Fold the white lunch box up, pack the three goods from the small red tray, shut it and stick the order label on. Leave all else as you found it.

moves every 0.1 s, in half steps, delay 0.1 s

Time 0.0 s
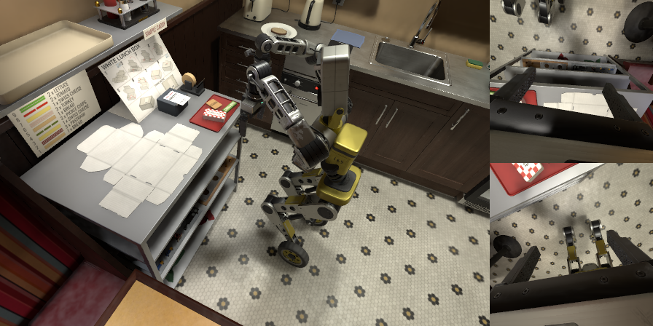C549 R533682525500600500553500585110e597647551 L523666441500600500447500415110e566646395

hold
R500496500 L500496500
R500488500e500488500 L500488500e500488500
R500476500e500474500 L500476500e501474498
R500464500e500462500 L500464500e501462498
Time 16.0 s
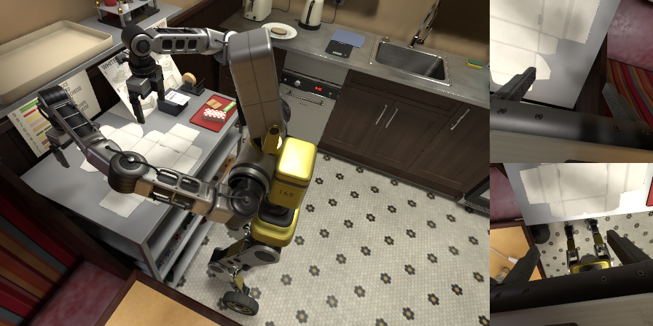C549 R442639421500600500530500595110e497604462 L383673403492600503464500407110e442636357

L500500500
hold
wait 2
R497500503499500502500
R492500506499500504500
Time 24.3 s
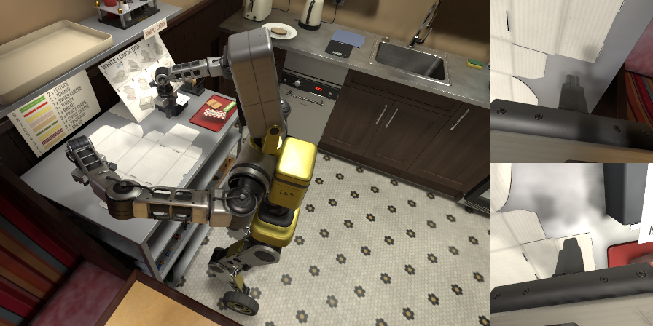C549 R429722508500600500541500591000e499653514 L382722403492600504464501407000e437659351

R498554501 L493552504
R500538500 L498538501
R500526500 L498528499
R498514499 L500514500
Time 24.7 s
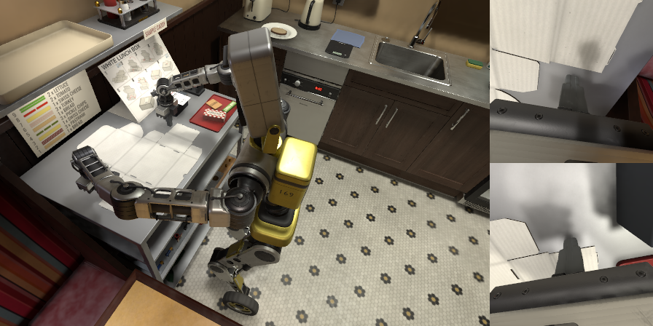C549 R429733508500600500541500591000e498657513 L381733404492600504464500407000e437664354

hold
R500502500
L500502500
hold
R500506500 L500506500
R500510500 L500510500
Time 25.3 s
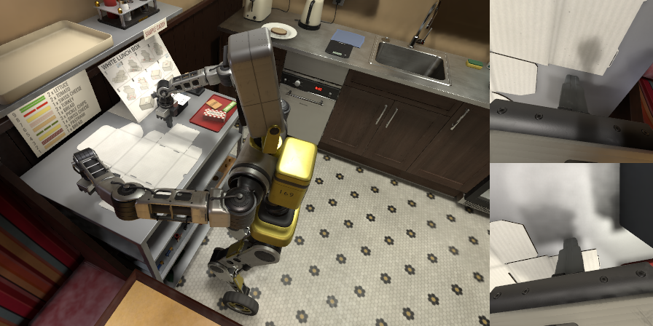C549 R429734508500600500541500591000e497657513 L381734404492600504464500407000e437664354

hold
hold
R517506490501494498500 L524506490500498500500
R534502483501488498500 L546502478500494500500e500478435
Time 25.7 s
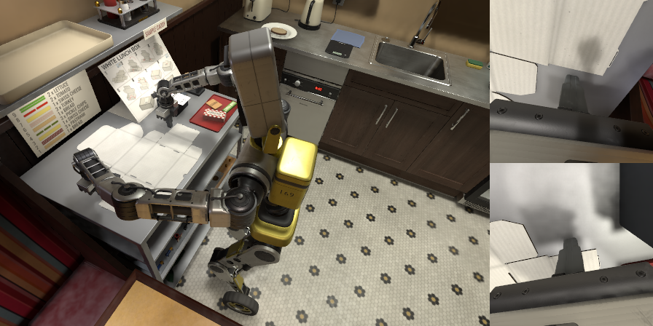C549 R429734508499600500541500591000e498657514 L381734404491600504464500407000e437664352

R546500476499482498500 L563502470501492498500
R542500479500482500500 L565500471501490498500
R525500486500486500500 L560502473501488498500
R510500493 L557502475501488498500
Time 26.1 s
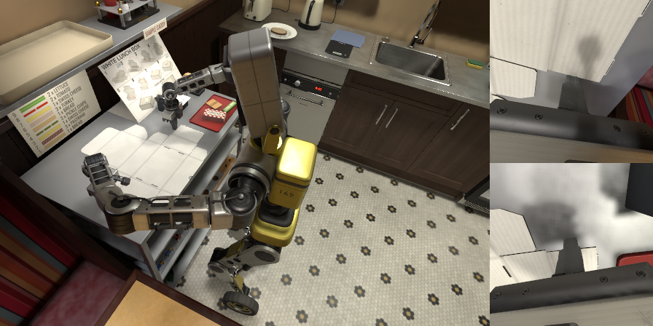C549 R437734503500600500530500595000e504655518 L394734398491600504470501405000e438660337

R505500497 L557502475499490498500
R502500499 L555502476499492498500e511484462
L535500487500494500500
L514500496
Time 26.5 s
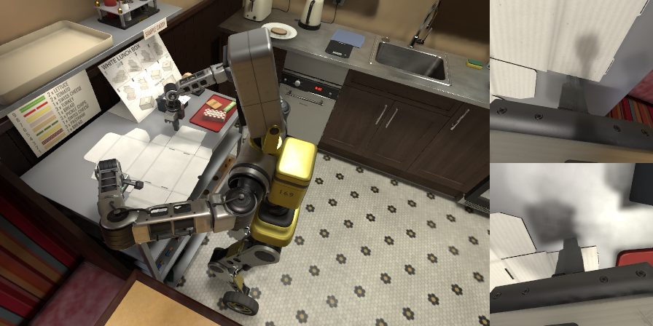C549 R438734503500600500528500596000e504656518 L405734393491600503477501403000e440657329

hold
hold
hold
hold
Le499516498
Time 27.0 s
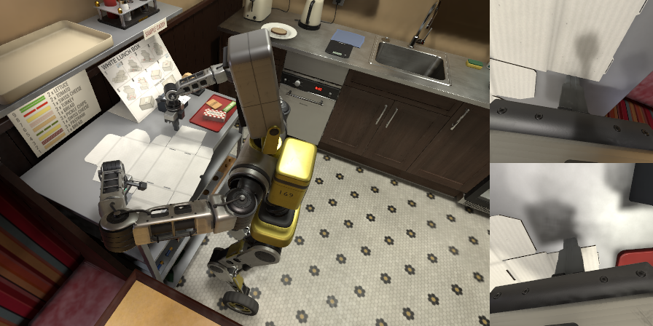C549 R438734503500600500528500596000e504656518 L406734393492600503477501403000e440657329

Le500532492
Re502502501 Le503546490
L500502500e504554493
Le506550493
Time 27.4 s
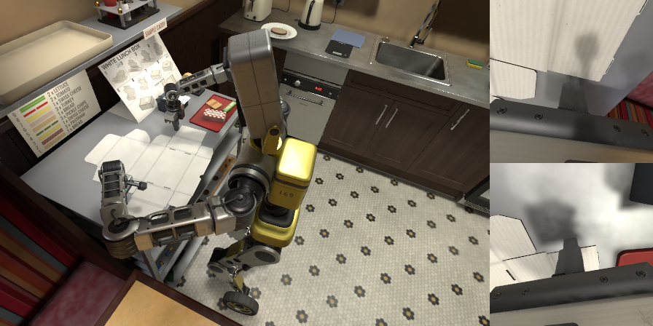C549 R438734503501600500528500596000e504655518 L406734393492600503477501403000e441666327

Le507550496
Le509552498
Le510552503
Le511550505
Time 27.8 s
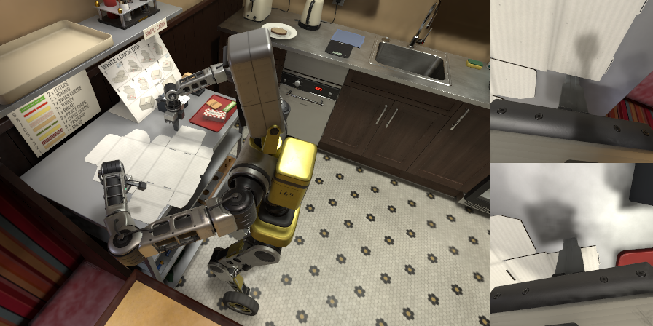C549 R438734503501600500528500596000e504655518 L406734393492600503477501403000e443677327

Le512550508
Le514552510
Le513550514
Le514548516
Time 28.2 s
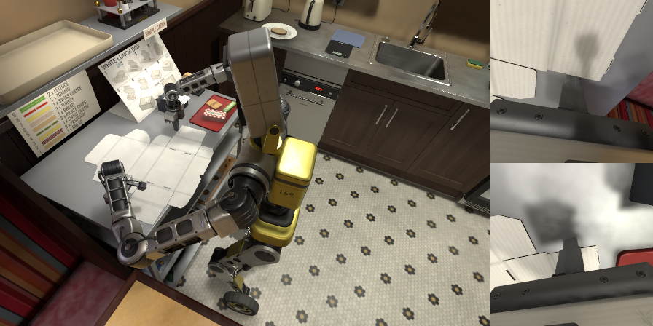C549 R438734503500600500528500596000e504655518 L406734393492600503477501403000e446688329

R498490499498502499540 L502492499502500499540e514538510
R496454501492514498540 L516454496516494496540e511510484
R492418500483532495540 L536422492534488491535e520504454
R494416498471558494513 L572422481559478482500
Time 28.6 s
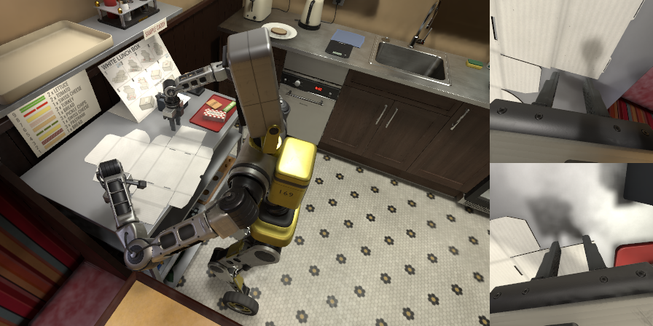C549 R437725503502600494539505592046e505652518 L409725392495599515482514403050e449692326

R495436496462574489500 L601442475574472475500
R497454497463568490500 L598460478567474478500
R497464497469554491500 L581474488556480481500
R496468499473548492500 L573482492551482483500
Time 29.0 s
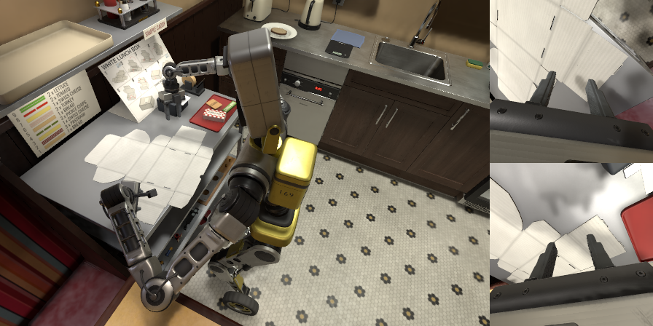C549 R436713502499595468578521559050e508652520 L429715388502581559504559419050e468696301

R496468499475546493500e518496509 L570492495544482485500
R499470498477544493500e522494510 L568504501537486488500
R498472499477542493500 L565512506535488487500e586500460
R496474499477540493500 L565516506534488489500e596520478
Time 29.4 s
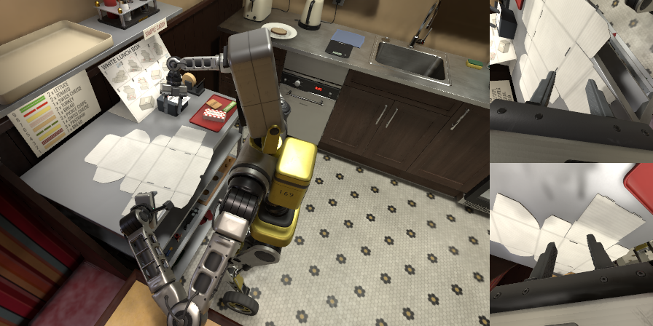C549 R435707502491588453593524526050e512652523 L443715387500560580519578441050e488694288

R497470497477544493500 L569518505535488487500e612542495
R499468498475548493500 L577518506539486486500e634552511
R496464499473552494500 L581520507541484487500
R495464495469552485500 L575532513539484486500
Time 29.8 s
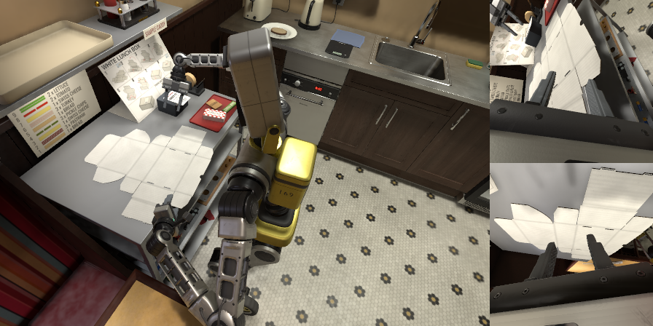C549 R435700501476578443597521487050e520652526 L459719389495535594531589468050e516704290

R497468482463554462500 L560562532535486487500
R495474474458552444500 L540574543527488491500
R495478467455548433500 L521546529514494496500
R495480465452544428500e457498482
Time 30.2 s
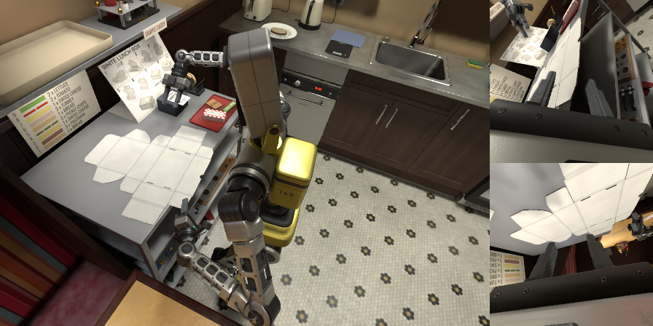C549 R434693497478568430584477451050e517652525 L468730395488516598539591490050e534712302

R494480463453544426500e461500483
R494480463453544426500e472508488
R498480464452544428500e487512496
R496480463452544428500e496510501 L500500500
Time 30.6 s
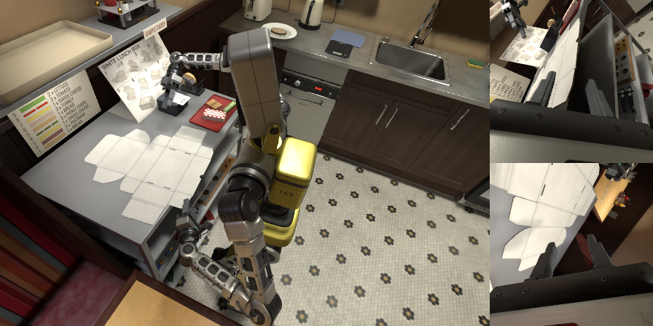C549 R433689489485549414538423449050e511653522 L468730395489517598539591489050e534712301

R495480465452544428500
R495480465452544428500
R495480465452544428500
R498482470459536438500
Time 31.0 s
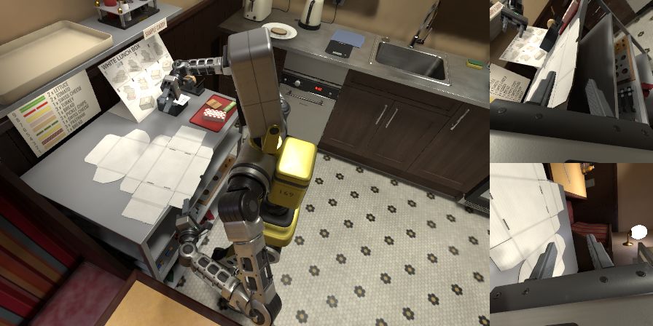C549 R432685482478529407484405474050e513654523 L468731395489517598539591489050e534712301

R498492485478520467500
R499498496495506490500
R500500500
hold
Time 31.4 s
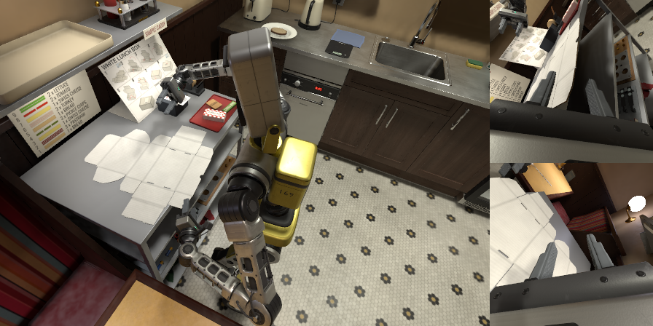C549 R432684479471521407461408491050e517655525 L468730395489517598539591489050e534712301

L499500510
L494500534
L491500552
L491500554
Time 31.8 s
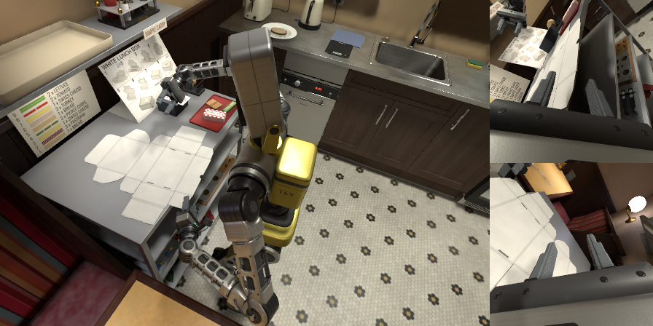C549 R432684479471521407461408491050e518655525 L467731401489516598539591489050e530715304

L492500550
L493498548
L494498542500500500460
L498498522500500500460
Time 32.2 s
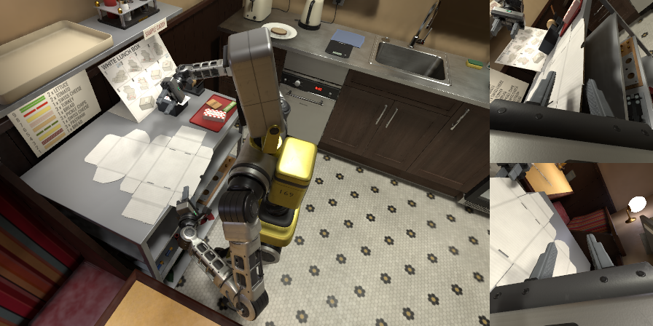C549 R432684479471521407462408491050e517655525 L466730412489516598539591489050e525721309

L499500504500500500460
hold
hold
hold
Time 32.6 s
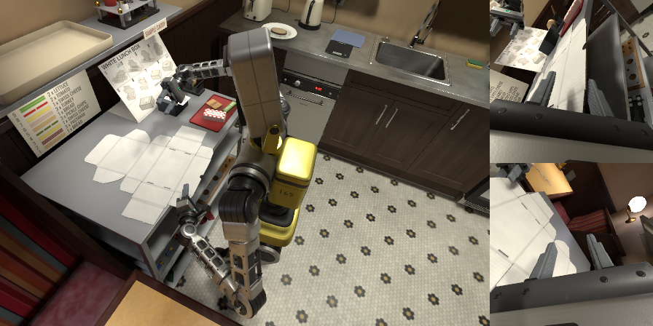C549 R432684479471521407462408491050e517655525 L466730412489516598539591489033e524721309

L500500500500500500467
hold
hold
hold
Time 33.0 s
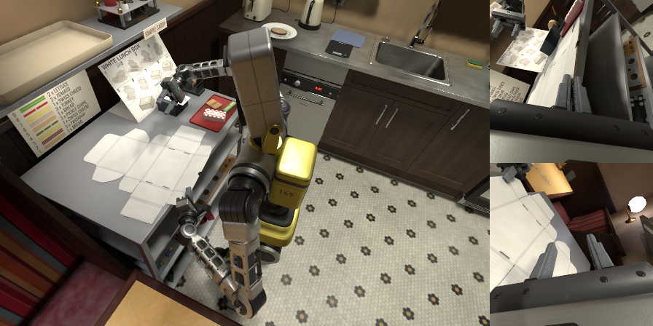C549 R432683479471521407462408491050e517655525 L465730412488515598538592490005e524721309

hold
hold
R500502500 L493480481504504501500
R500504500 L484452460510510507500
R498508499 L480440446512510503500
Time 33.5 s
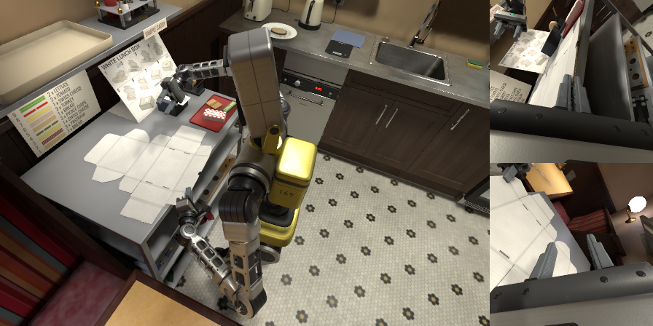C549 R432684479471521407462408491050e517655525 L465728411490514598536593491003e524721308

R498512499 L481442443513510498500
R500516500 L484444441512510493500
R500520500 L484442441512508493500
R500528500e490506497 L484440446514508496500
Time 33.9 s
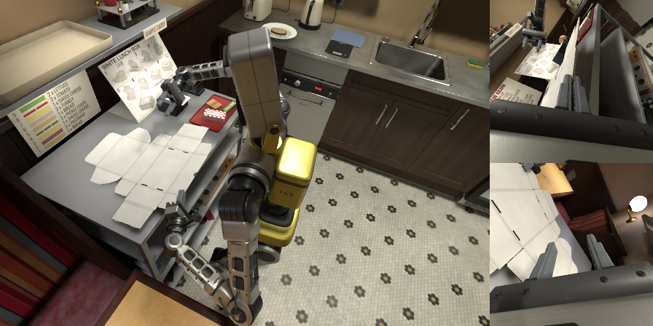C549 R432687479471521407462408491050e517656525 L461714397499504600536593496003e520715301

R500534500 L485438452514506496500
R500546500 L492428471514500494500
R502554501 L500426492515494492500
R502538501 L504452501510494495500
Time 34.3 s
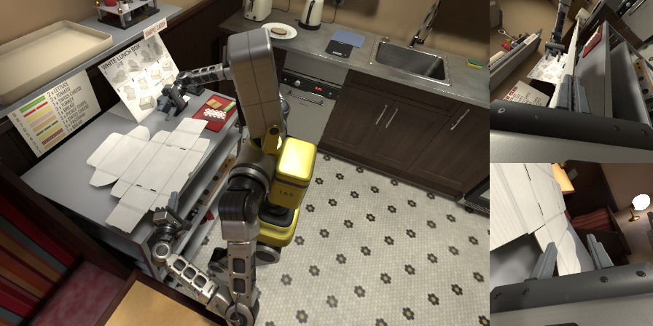C549 R432695479471521407461408491050e515660524 L458699389501495600540592504003e520714299

L502482501
hold
R500500500 L500500500502500501500
R499502498
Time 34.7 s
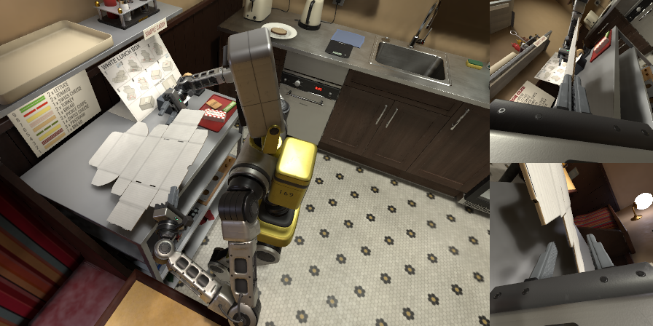C549 R432698479471521407462408491050e515661524 L459695389499492600542591508003e520714299

R492506479496492499500
R485512458494486498500
R479516448492484498500
R480516446492484498500
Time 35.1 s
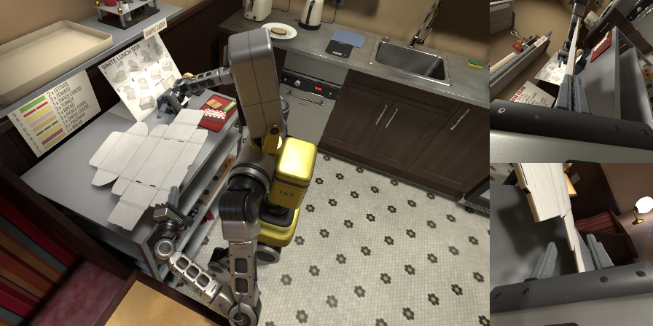C549 R430700474476519405461408491050e510663522 L459695389499492600542591508003e521714299

R482516447494482498500
R481516449494482500500
R479516448492484500500
R481514451492486498460e450522450
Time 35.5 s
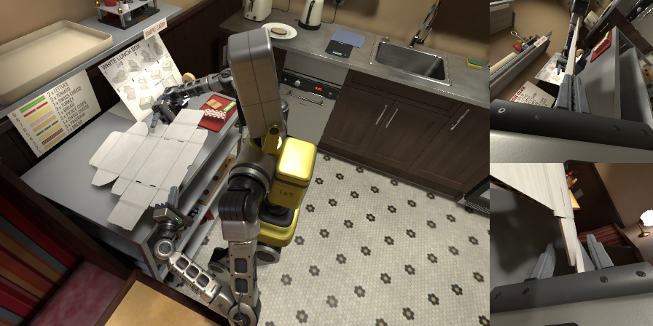C549 R425704462491514401462408491050e496670511 L459695389499492600542591508003e521714299

R488508469496490499460
R497504489500496500460
R502502501500500500486
R500500500501500504500 L498500501501500498500
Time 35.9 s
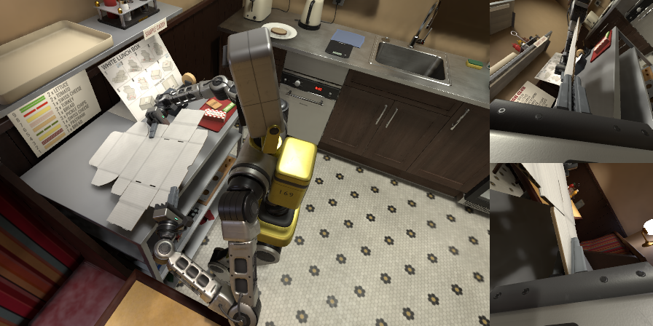C549 R423705456497511401462408491003e491671507 L459695389500492600542591508003e521714299

R492498500507494525500 L491498504492504483500
R486498498516488546500 L482496505484506468500
R485502496520484560500 L475498507477508458500
R485504494519484564500 L470502510474510451500
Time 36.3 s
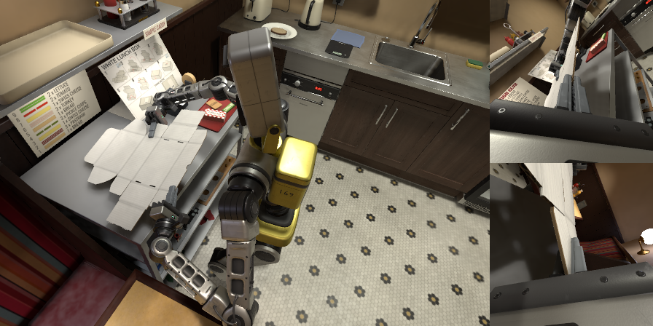C549 R421705457499518402484403482003e489670504 L457695390503499600555583499003e510707293

R487508494519484564500 L466506515471510448500
R488510492517484563500 L463510519470510446500
R488514490515484563500 L461516520470506446500
R490518491515486563500e502492507 L458524521469504448500
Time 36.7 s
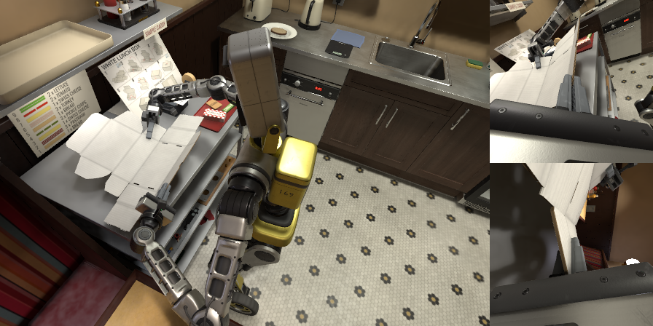C549 R418707456498531405530410470003e488669503 L449696392515517597581554478003e489695288

R492522491515486565500e509496513 L455530525467504447500
R492524491513486564500e513500512 L454534529468502445500
R493530494513488564500 L454540530468500445500
R495532495513488564500 L452546530468500445500
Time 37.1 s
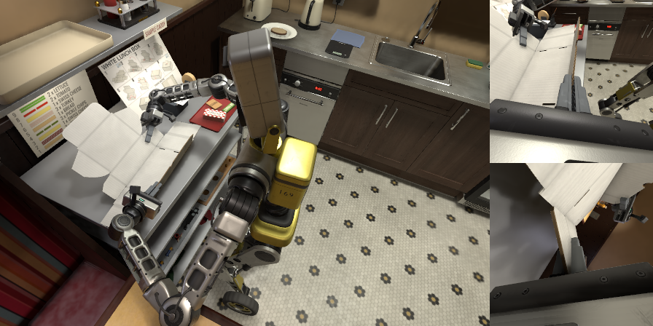C549 R416712456490539408570437466003e491669506 L440703397529531590593511466003e473695298

R499536496511490562500 L452550530470498444500
R499536496511490562500 L454554530471498442500
R499536496511492562500 L454556529471496442500
R501534496509492557500 L459554526474496447500
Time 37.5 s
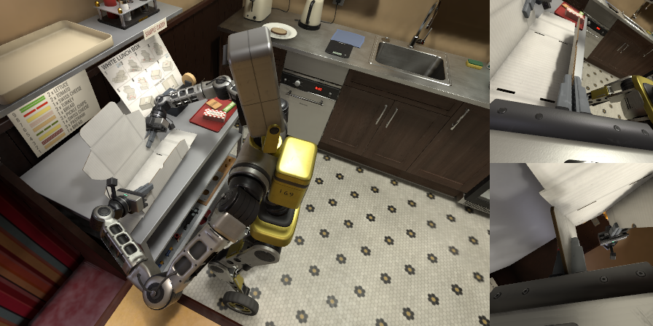C549 R415720455478540411592479467003e496675510 L430714402545535582588464468003e460699313

R501522496505494535500 L476534518482496468500
L493512510495496488500
R501508496503498503500
hold
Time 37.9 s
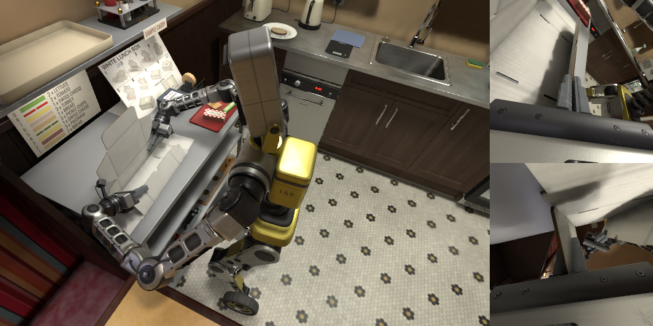C549 R415723455472537411595499470003e498678511 L426720405550535579579444474003e457700319

hold
L500500500500500500500
hold
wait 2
L499502502500500500527
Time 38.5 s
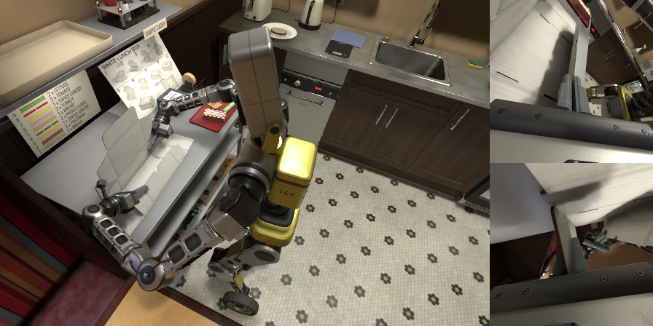C549 R415723455472537411595500470003e498678511 L426720405550535579579444474003e457700319

hold
hold
hold
L501500498
L511490476510498530500
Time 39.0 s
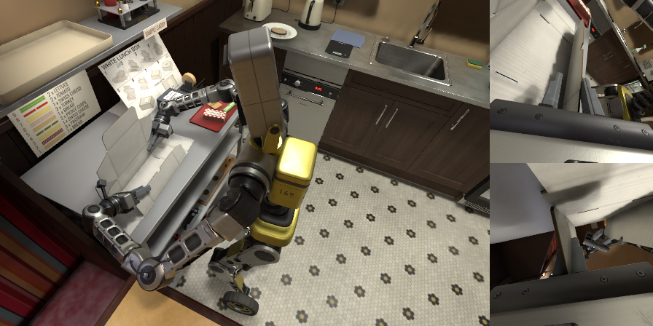C549 R415723455472537412595500470003e498678511 L427720405550535579579444474030e457700319

L526476445524498569500
L538466419528498585500
L543464408523500579500
R502508499 L561474411510502546500
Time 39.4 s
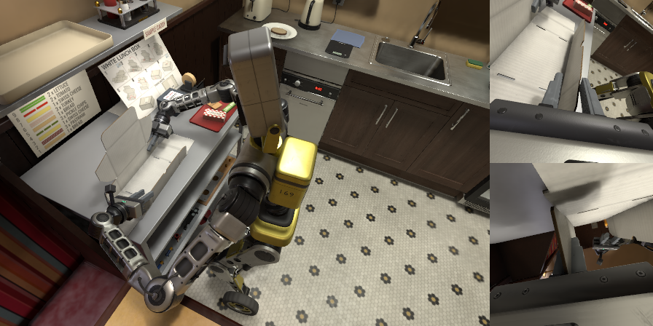C549 R415723455472537412595500469003e498678511 L431715395534541585594483471030e468696302

L579492421495502509500
L573536454494502492500
L553580490
L506576516
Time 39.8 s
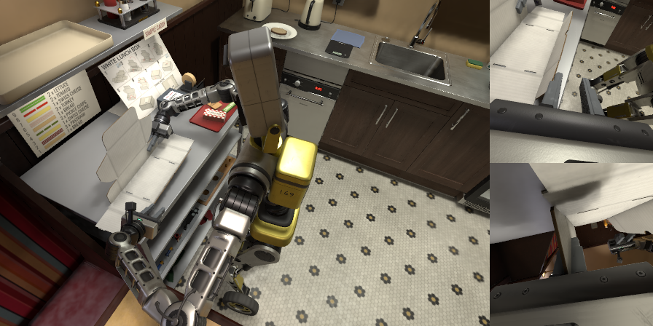C549 R415723455472537412595500470003e498678511 L447718379527545585595501470030e484680284

L455540533501500498520
L432508543498500499500
L432492547498500499524
L462484560
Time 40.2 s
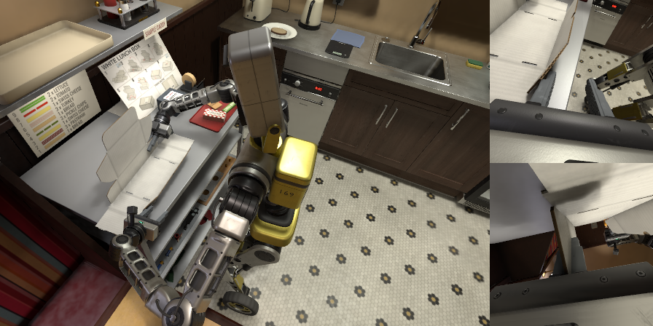C549 R415723455472537412595500469003e498678511 L439725386528544585595500469063e477695295

L497486576
L512494582
L510504580500500500460
L505506554500500500460
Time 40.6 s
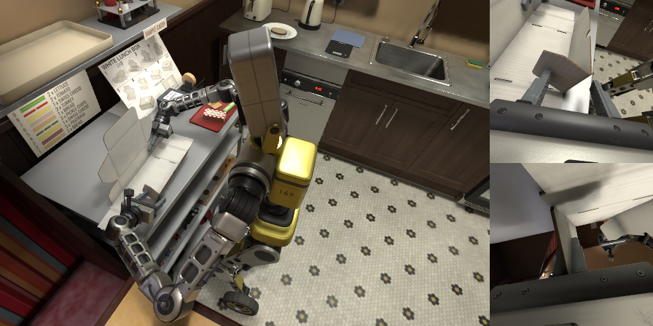C549 R415723455472537411595500470003e498678511 L437723402528545585595500469065e470701304

L500502523500498500460
L499502504500498500470
hold
hold
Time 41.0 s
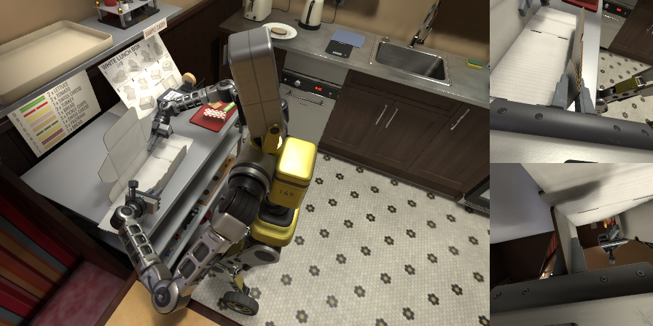C549 R415723455472537411595500470003e498678511 L437724407526545586596500471008e470702305

hold
hold
hold
hold
L504500499501504498540
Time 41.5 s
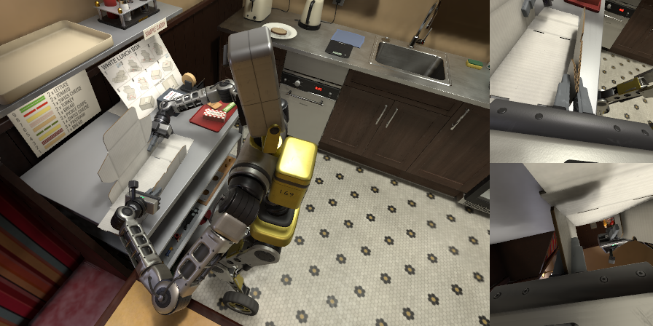C549 R415723455472537411595500470003e498678511 L437724407525545586596501471007e470702305

L504500499501504498540
L502500501500504500528
hold
L497500497
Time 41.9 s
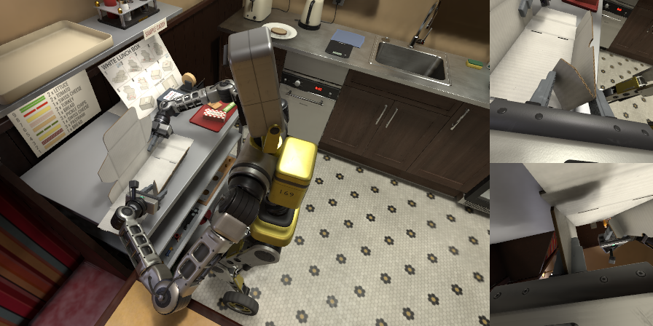C549 R415723455472537411595500470003e498678511 L437723407527545585595501470050e470702305

L482498460496500499500
L462496414494500500460
L435494408496500501460
L412494431498500501460
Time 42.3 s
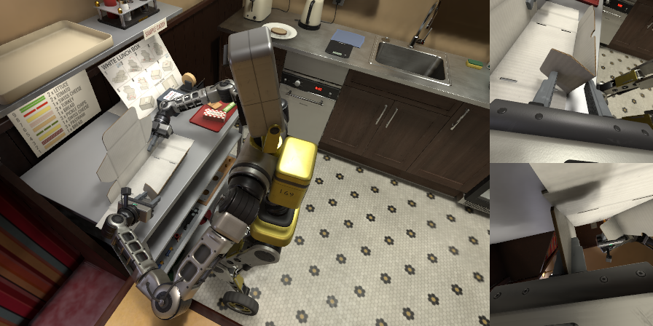C549 R415723455472537412595500469003e498678511 L432723395527547584595500470030e471699302

L390494454498500499486
L380494470
L386498490
L397504512499500502500
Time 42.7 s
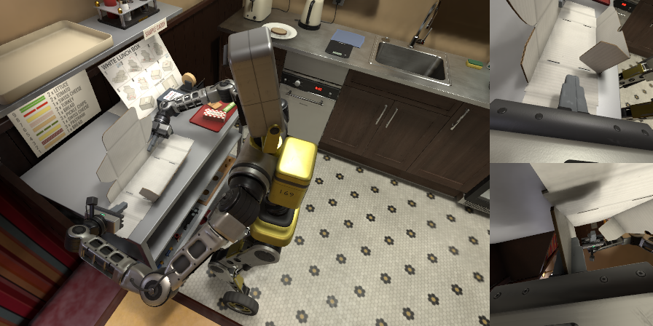C549 R415723455472537411595500470003e498678511 L406722386527547584595499470000e458696314

L411510528
L439516545498500501500
L471520552495496503500
L505518541496488507500e515516484
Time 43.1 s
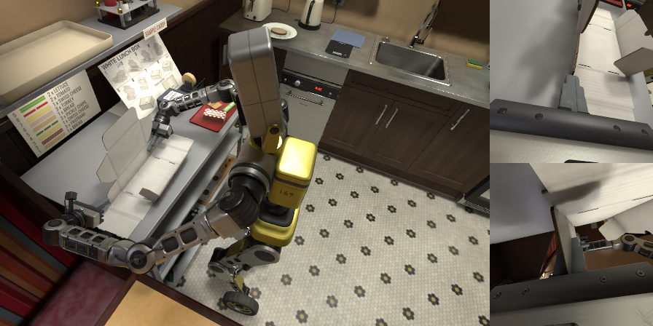C549 R415723456472537411595500469003e498678511 L392724393526549583596500471000e448693330

L536514535499484512500
L553512534501482513500
L569514543501480513500
L580514554501480513500
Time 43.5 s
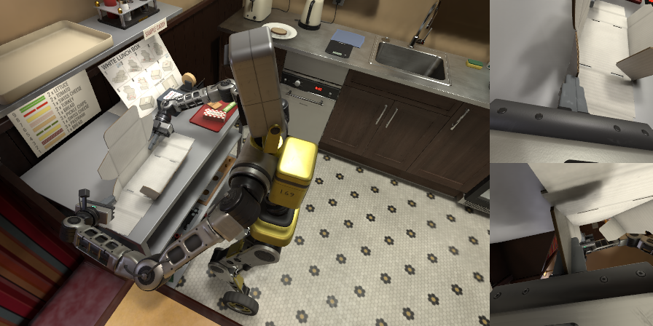C549 R415723458470537412595501468003e499678512 L401725396509551586598509484000e459698314

L567512571502486509500
L538502579
L501498584
L474498576
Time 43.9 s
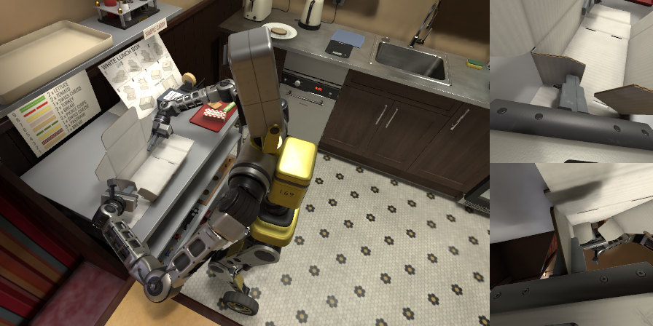C549 R415723455471537412595500469003e498678511 L410726410502551586599513490000e463702312

L476498547
L495498509
L523496455496504499500
L540490403493510496540
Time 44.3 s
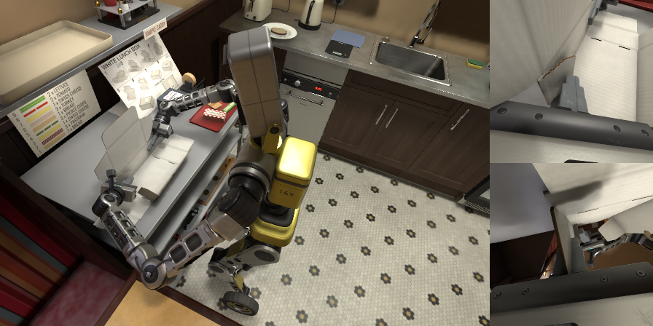C549 R415723455471537411595500469003e498678511 L408726414503551586599512489000e460702318

L540482374490514493540
L537480369486518492540
L543482371483518493540
L553488372485514494540
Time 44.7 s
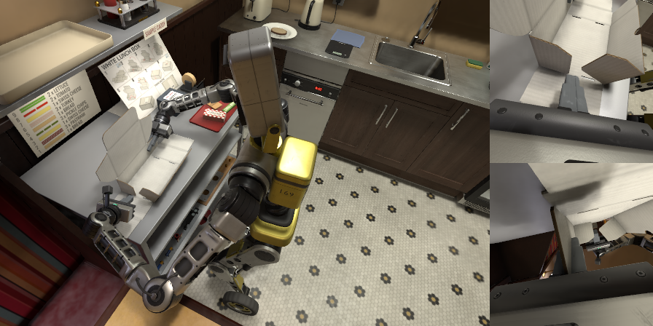C549 R415723455472537412595500470003e498678511 L417722387514559580597506478012e467693301

L558490371485512496540
L553494372483512495540e553420430
L529504371484510498540e542426449
R502506499500500500500 L502516378488506499530e527448470
